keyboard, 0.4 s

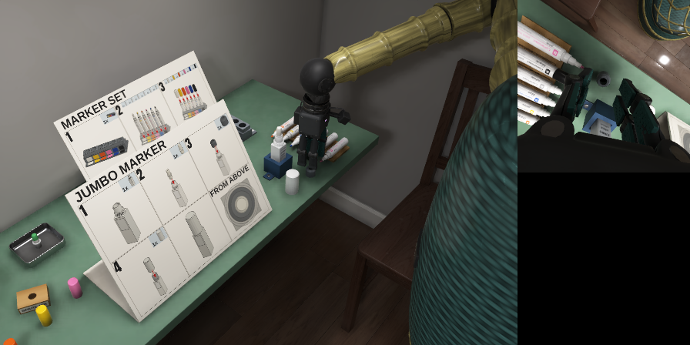R 135 865 1061, 0 100 0, -42 0 -91, 45. Camera 933, 0 66 75, 100 0 0

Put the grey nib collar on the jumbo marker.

> f13
